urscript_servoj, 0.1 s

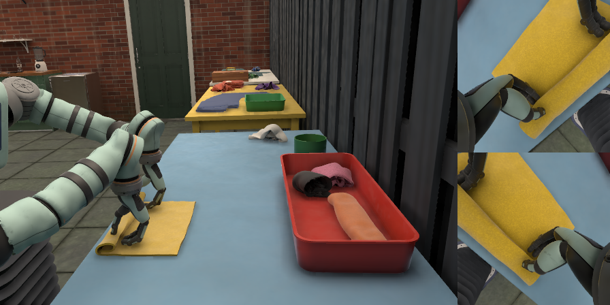R joints 64 34 -43 97 116 -138 116, 465 -89 27, -62 2 -78, 78 -2 -62, 17, tips 12 25 104, 18 54 105, 3 54 105. L joints 65 32 -44 96 115 -138 114, 467 81 27, -62 1 -79, -79 2 62, 17, tips 13 -25 104, 17 -54 105, 3 -54 105. Torso joints 180. Base. Camera 740 -810 425, -4 96 -29, 100 3 -4
servoj([1.1127, 0.5877, -0.7520, 1.6986, 2.0177, -2.4160, 2.0269]) # right
rq_move(202) # right
set_thumb([0.012, 0.025, 0.104]) # right
set_index([0.018, 0.054, 0.105]) # right
set_middle([0.003, 0.054, 0.105]) # right
servoj([1.1305, 0.5651, -0.7643, 1.6800, 2.0061, -2.4143, 1.9899]) # left
rq_move(202) # left
set_thumb([0.013, -0.025, 0.104]) # left
set_index([0.017, -0.054, 0.105]) # left
set_middle([0.003, -0.054, 0.105]) # left
set_torso([0.180])
set_base([0.000, 0.000, 0.0000])

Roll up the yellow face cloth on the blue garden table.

servoj([1.1440, 0.5709, -0.7532, 1.6139, 2.0485, -2.4207, 1.9897]) # right
rq_move(201) # right
set_thumb([0.013, 0.024, 0.105]) # right
set_index([0.018, 0.053, 0.105]) # right
set_middle([0.003, 0.053, 0.105]) # right
servoj([1.1651, 0.5454, -0.7640, 1.5800, 2.0470, -2.4196, 1.9458]) # left
rq_move(203) # left
set_index([0.017, -0.055, 0.105]) # left
